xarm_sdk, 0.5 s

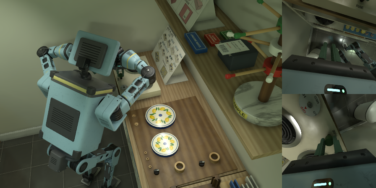R 482 -1 103, 0 1 -100, -52 85 1, 26. L 404 191 116, 25 -24 -94, -68 -73 1, 14. Base. Camera -698 -1025 1420, 58 42 -70, 54 -84 -6
right.set_servo_cartesian([481.8, -1.4, 103.0, 179.7, 0.4, -148.6])
right.set_gripper_position(198)
left.set_servo_cartesian([403.6, 191.4, 115.7, 179.6, -19.9, -42.6])
left.set_gripper_position(108)
base.move(0.0, 0.0, 0.0)

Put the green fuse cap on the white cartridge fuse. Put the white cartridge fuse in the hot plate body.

right.set_servo_cartesian([480.5, -2.6, 101.6, 179.8, 0.4, -148.6])
right.set_gripper_position(0)
left.set_servo_cartesian([404.0, 191.4, 115.7, 179.6, -19.9, -42.7])
base.move(0.1, 0.0, 0.0)
